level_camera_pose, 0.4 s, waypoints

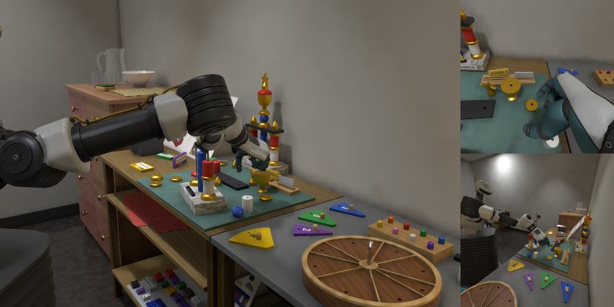R 67 369 1180, -8 90 43, 98 0 18, 40, tips 15 9 124, 15 84 126, 7 44 74, -10 40 66, -21 40 59. Base. Camera 1210, 0 27 96, 100 0 0
R517592545492590543598500518040t500500500i500500500m500500500r500500500l500500500 B500500500

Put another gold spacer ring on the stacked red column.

R528611550490593536597500525040i500501500m500500501l500499501
